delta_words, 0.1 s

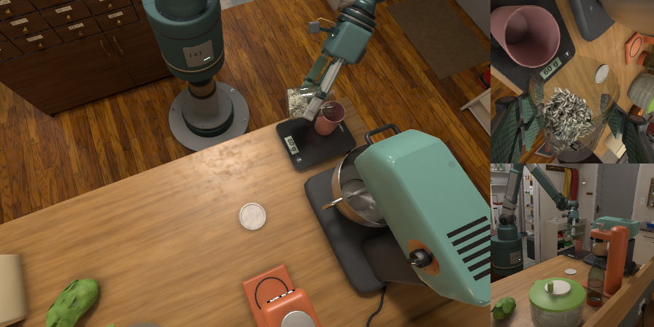R 177 639 385, -38 73 -57, -8 -64 -76, 86. Camera 806, 1 95 32, 100 -1 0

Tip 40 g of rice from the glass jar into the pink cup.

R right 2 down 1 tipaway 1 close 10
